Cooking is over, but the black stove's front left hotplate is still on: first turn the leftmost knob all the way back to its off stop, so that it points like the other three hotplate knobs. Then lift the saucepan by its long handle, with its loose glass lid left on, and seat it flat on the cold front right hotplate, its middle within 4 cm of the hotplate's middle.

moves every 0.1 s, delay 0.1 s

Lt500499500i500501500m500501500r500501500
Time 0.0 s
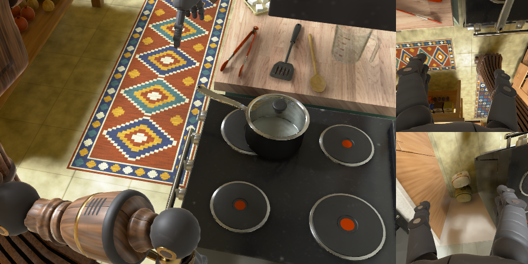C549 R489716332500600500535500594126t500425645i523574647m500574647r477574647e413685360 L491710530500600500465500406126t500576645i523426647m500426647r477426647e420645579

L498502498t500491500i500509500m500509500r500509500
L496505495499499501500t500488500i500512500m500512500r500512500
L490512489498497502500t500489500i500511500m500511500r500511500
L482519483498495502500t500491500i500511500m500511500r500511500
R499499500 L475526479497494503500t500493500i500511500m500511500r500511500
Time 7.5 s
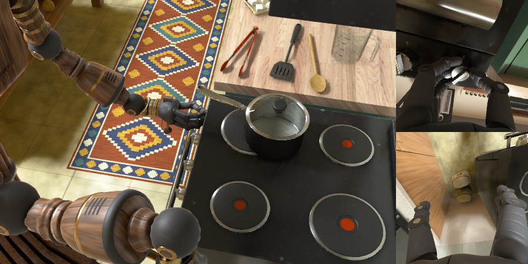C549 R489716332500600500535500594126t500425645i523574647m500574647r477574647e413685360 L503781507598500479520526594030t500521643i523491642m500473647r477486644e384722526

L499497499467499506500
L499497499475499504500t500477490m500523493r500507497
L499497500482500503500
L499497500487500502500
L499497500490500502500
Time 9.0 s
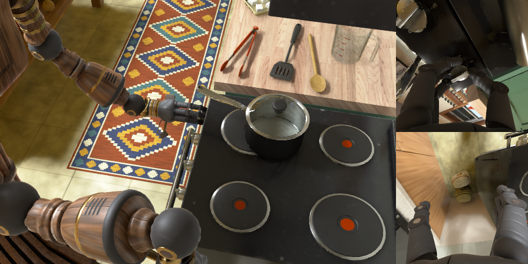C549 R489716332500600500535500594126t500425645i523574647m500574647r477574647e413685360 L503781506598500479513578561030t500521644i523492642m500473647r477489643e384722526

Lt500481492m500520494
Lt500492497m500509498r500501500
Lt500501500m500499500r500499500
Lt500502500i500498500m500498500r500498500
Lt500503500i500496500m500497500r500496500
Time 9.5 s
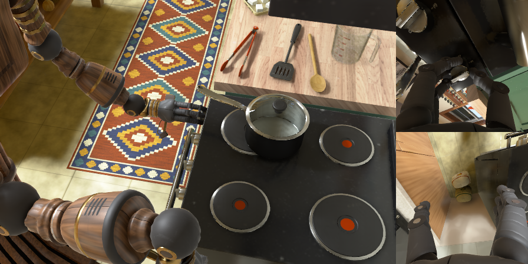C549 R489716332500600500535500594126t500425645i523574647m500574647r477574647e413685360 L503781506598500479513579561033t500522644i523492642m500472647r477488643e384722526

Lt500503500i500494501m500496500r500495501
Lt500508500i500483503m500495499r500485502
Lt500506501i500478505m500498500r500482503
Lt500505501i500478504m500502500r500487502
Li500491502r500494501
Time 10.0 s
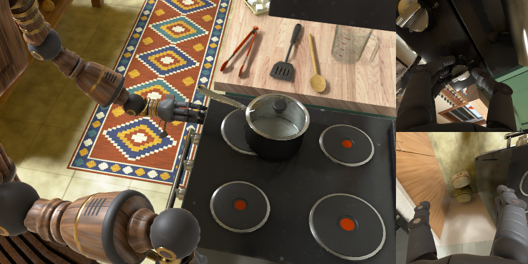C549 R489716332500600500535500594126t500425645i523574647m500574647r477574647e413685360 L503781506598500479513579560044t500529644i523475645m500467647r477473646e384722526

Lt500503501i500497501m500501500r500498501
L496499501t500503500i500501500
L491498502499500500500t500502500
L482498503498500500500
L473497505497501501500
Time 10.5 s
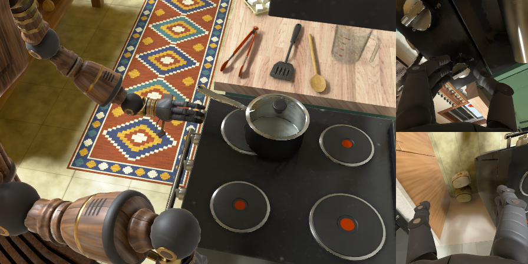C549 R489716332500600500535500594126t500425645i523574647m500574647r477574647e413685360 L500780507598500479513580559046t500532645i523469647m500469647r477469647e382722527

L472489504493503501500
L477480502488505501500
L486474500486507501500
L494472498485507502500
L500473497484507502500
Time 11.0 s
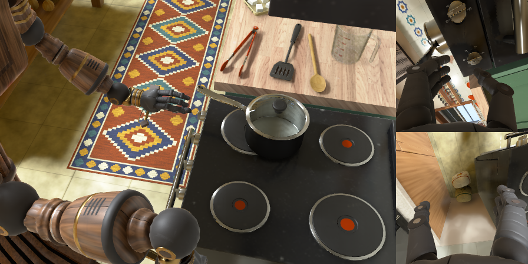C549 R489715332500600500535500594126t500425645i523574647m500574647r477574647e413685360 L489771508596499471514590542046t500532645i523469646m500469647r477469647e370717537

L501473497484508502500
L501473497484508502500
L501473497484507502500
L501471497485507501500
L501470496486507501500
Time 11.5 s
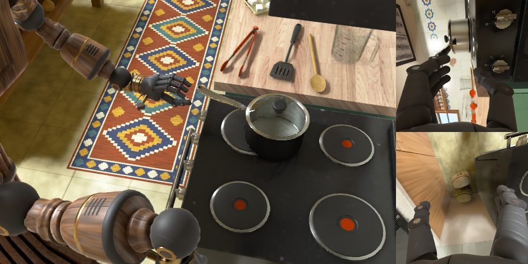C549 R489716332500600500535500594126t500425645i523574647m500574647r477574647e413685360 L489756506591493459513599511046t500532645i523469646m500469647r477469647e369710547

L501471496488505501500
L501473496491503501500
L501479497495502500500
L500485498498501500500
L500492499
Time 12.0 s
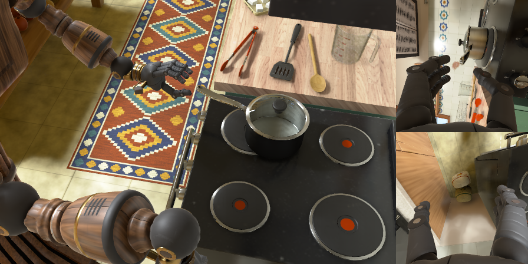C549 R489716332500600500535500594126t500425645i523574647m500574647r477574647e413685360 L490742504588487454511599493046t500532645i523469646m500469647r477469647e370704555

hold
hold
L504500498
L510501495
L519502490
